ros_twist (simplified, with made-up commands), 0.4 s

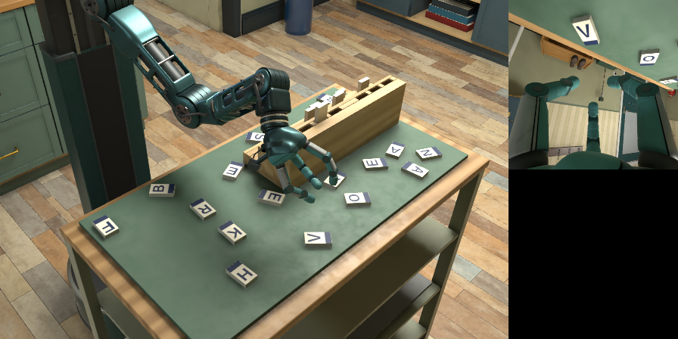R 721 127 994, 67 28 -68, -18 96 22, 51, tips 0 -33 152, 29 17 152, -29 17 153. Base. Camera 1337 -547 1776, -60 49 -63, 63 78 0

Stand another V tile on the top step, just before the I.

twist: {linear: {x: 0.044, y: -0.066, z: -0.183}, angular: {x: 0.24, y: 0.26, z: 0.67}}
gripper: {position: 0.051}
thumb: {thumb_x: 0.000, thumb_y: 0.000, thumb_z: 0.000}
index: {index_x: 0.000, index_y: 0.000, index_z: 0.000}
middle: {middle_x: 0.000, middle_y: 0.000, middle_z: 0.000}
cmd_vel: {linear: {x: 0.000, y: 0.000}, angular: {z: 0.000}}
